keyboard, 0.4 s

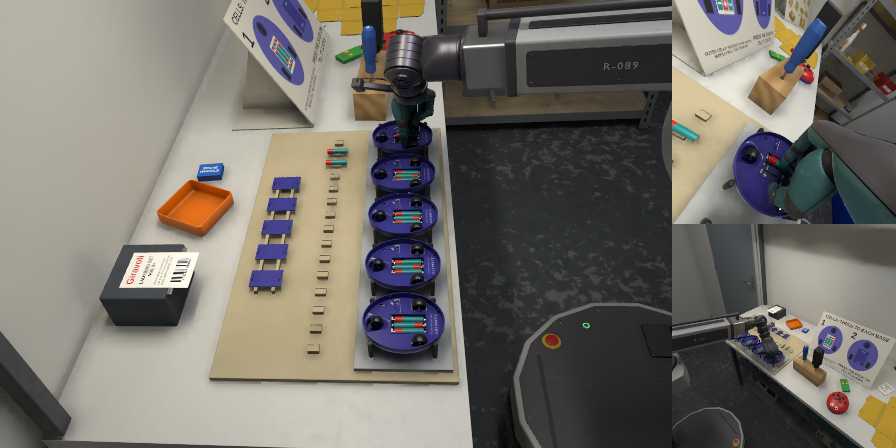R 68 721 997, -3 99 -11, 20 12 97, 9, tips 15 27 122, 15 67 123, 7 36 86, -8 31 78, -18 32 70. Base. Camera 778, -7 69 72, 100 10 0

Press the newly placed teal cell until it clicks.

> r1 index 1 1 -1
